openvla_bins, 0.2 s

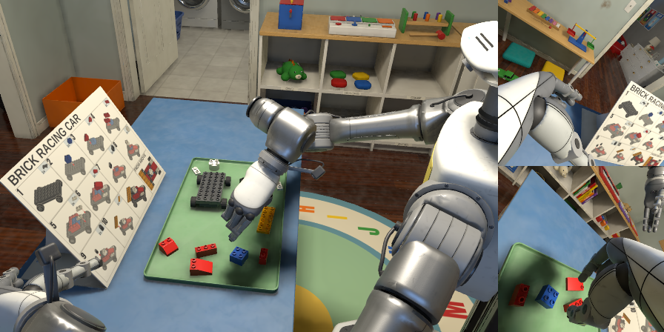R -18 132 875, -32 68 66, -50 47 -72, 25, tips 14 22 134, 16 80 136, 7 47 80, -11 44 72. L -285 151 594, 2 -18 98, 97 -25 -6, 104, tips 9 10 133, 25 -112 135, 6 -113 135, -11 -113 131. Camera 1459, 2 -83 -56

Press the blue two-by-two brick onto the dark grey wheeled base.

128 137 134 129 125 127 63 128 128 128 128 128 128 128 128 128 128 128 128 128 128 128 128 128 128 255 128 128 128 128 128 128 128 128 128 128 128 128
